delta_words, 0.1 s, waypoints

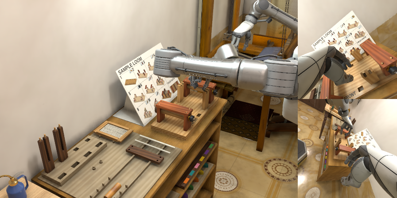R 470 675 1649, 0 100 0, -88 0 -48, 43, tips 14 21 134, 25 80 136, 7 80 135, -11 43 71. L 226 755 1398, -7 100 4, 85 8 -52, 25, tips 15 -30 135, 26 -71 136, 7 -71 136, -11 -45 65. Base. Camera 1678, -1 51 86, 100 2 0

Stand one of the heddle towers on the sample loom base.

R away 1 tipaway 0 open 1t500500500i500500500r500500500 L left 49 up 7 near 29 tipnear 1 close 1t500499499i500500500m500500500r500501505 B500499500
